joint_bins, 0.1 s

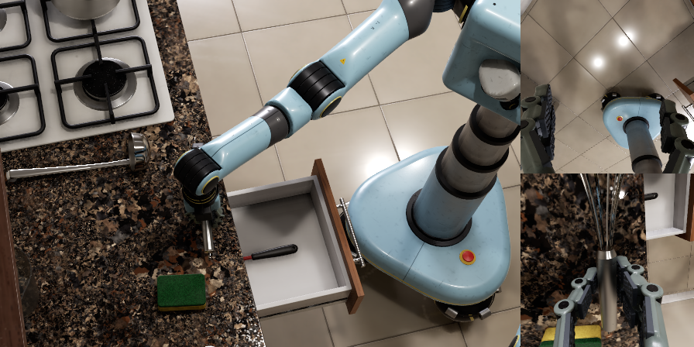R joints 74 17 34 7 -110 -53, 637 -421 473, -9 3 -100, -61 79 8, 18. L joints 52 0 66 0 -115 0, 614 241 400, 0 0 -100, 0 -100 0, 104. Torso joints 402. Camera 1255 -41 2103, -42 -18 -89, -51 86 6

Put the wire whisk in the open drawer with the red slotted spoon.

130 126 127 128 128 131 0 128 128 128 128 128 128 255 128
